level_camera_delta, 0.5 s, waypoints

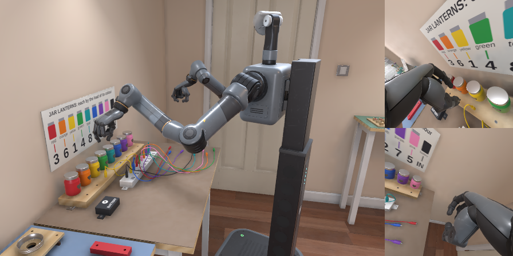R -62 344 1516, 0 100 0, -83 0 55, 8, tips 17 29 107, 25 63 109, 6 44 75, -13 40 66. L -368 406 1074, -11 99 -2, 71 9 70, 9, tips 24 -25 124, 25 -66 125, 6 -35 75, -12 -33 68. Base. Camera 617, 0 31 95, 100 -1 0

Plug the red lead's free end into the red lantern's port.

R500470500500500500500t500500500i500500499m500500500r500500500 L501471500500500500499t500500500i500500500m500500500r500500500 B500500500
